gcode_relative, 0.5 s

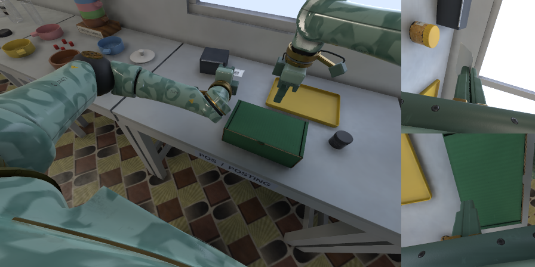R 597 -12 151, 0 1 -100, -100 -2 0, 0. L 655 167 145, 97 14 -18, 18 3 98, 0. Base. Camera 157 32 500, 51 25 -82, 44 -90 0

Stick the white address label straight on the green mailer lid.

T2 G91 G1 X-71.7 Y-83.4 Z-1.7 A0.3 B1.1 C-2.8 S2.6
